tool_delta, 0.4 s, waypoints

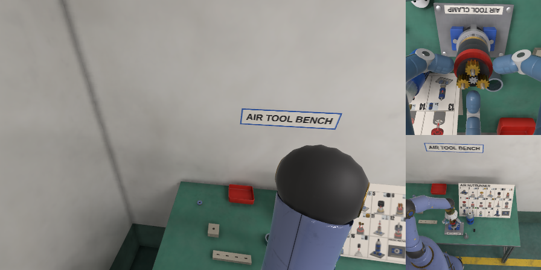R 327 646 306, 0 100 0, -80 0 59, 48, tips 0 -32 133, 28 16 133, -27 16 133. Base. Camera 789, 0 51 86, 100 0 0

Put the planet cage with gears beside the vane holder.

R500500502500500500495t500503500i497498500m504499500 B500500500
